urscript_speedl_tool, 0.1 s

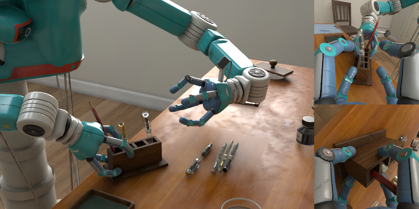R -98 515 797, 65 68 34, 75 -52 -41, 50, tips 0 -32 123, 31 0 123, 0 32 123, -32 0 123. L 41 425 866, -88 1 -47, -28 -81 52, 55, tips 0 35 123, 33 0 123, 0 -33 124, -34 0 123. Camera 555, -1 44 90, 100 2 0

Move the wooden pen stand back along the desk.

speedl(in_tool([0.000, 0.000, 0.000, 0.00, 0.00, 0.00]), a=5) # right
rq_move(144) # right
set_thumb([0.000, -0.015, 0.000]) # right
set_index([0.016, 0.000, 0.001]) # right
set_middle([0.000, 0.018, 0.001]) # right
set_ring([-0.018, 0.000, 0.001]) # right
speedl(in_tool([0.003, 0.015, 0.012, 0.67, -0.37, -1.08]), a=5) # left
rq_move(112) # left
set_thumb([0.000, 0.000, 0.000]) # left
set_index([0.000, 0.000, 0.000]) # left
set_middle([0.000, 0.000, 0.000]) # left
set_ring([0.000, 0.000, 0.000]) # left
